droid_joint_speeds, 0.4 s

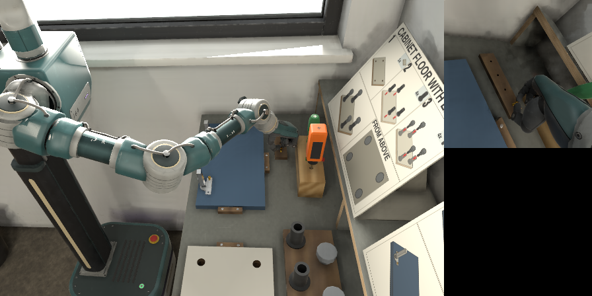R joints 71 7 -83 63 48 -54 29, 673 111 25, 5 -9 -99, 85 53 -1, 0, tips 18 36 106, 19 54 108, 6 44 66, -10 42 59, -22 41 54. Torso joints 688. Base. Camera 608 -721 851, -11 70 -70, 99 10 -6

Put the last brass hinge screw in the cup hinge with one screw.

[0.08, 0.27, -0.04, 0.44, 0.14, -0.14, -0.03, 1.00, 0.000, 0.000, 0.000, 0.000, 0.000, 0.000, 0.000, 0.000, 0.000, 0.000, 0.000, 0.000, 0.000, 0.000, 0.000, 0.000, 0.000, 0.000, 0.000]
